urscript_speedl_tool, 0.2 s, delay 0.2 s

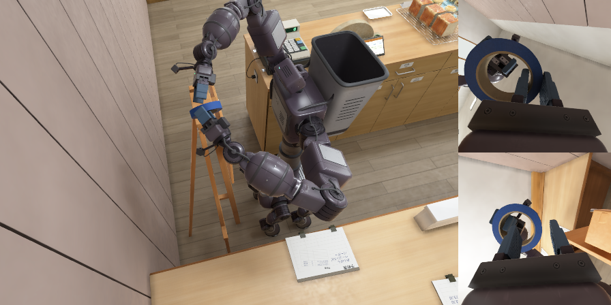R -154 738 750, -13 47 -87, -32 82 48, 52. L -135 707 648, -58 -40 71, -26 -73 -63, 22. Camera 2378, -5 82 56, 100 6 0

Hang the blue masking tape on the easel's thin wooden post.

speedl(in_tool([0.000, 0.000, 0.000, 0.00, 0.00, 0.00]), a=5) # right
rq_move(115) # right
speedl(in_tool([0.000, 0.000, 0.000, 0.00, 0.00, 0.00]), a=5) # left
rq_move(255) # left
